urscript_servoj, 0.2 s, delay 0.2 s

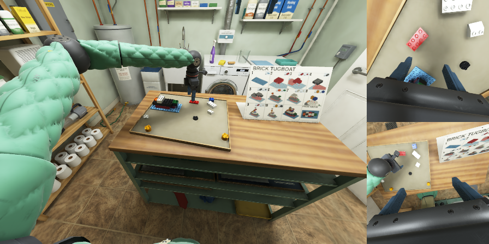R joints 130 36 -101 82 -60 107 -133, 787 -210 488, 0 0 -100, 0 -100 0, 110. L joints 105 24 -105 89 103 -82 -9, 840 11 91, 0 1 -100, -95 -32 0, 73. Torso joints 562. Camera 149 5 470, 75 6 -65, 8 -100 0
servoj([2.2658, 0.6299, -1.7645, 1.4269, -1.0522, 1.8650, -2.3212]) # right
rq_move(0) # right
servoj([1.8315, 0.4208, -1.8375, 1.5516, 1.8054, -1.4234, -0.1654]) # left
rq_move(85) # left
set_torso([0.562])

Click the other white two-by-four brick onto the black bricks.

servoj([2.2655, 0.6297, -1.7646, 1.4288, -1.0522, 1.8638, -2.3196]) # right
servoj([1.8010, 0.2510, -1.8450, 1.4275, 1.8186, -1.3931, 0.1020]) # left
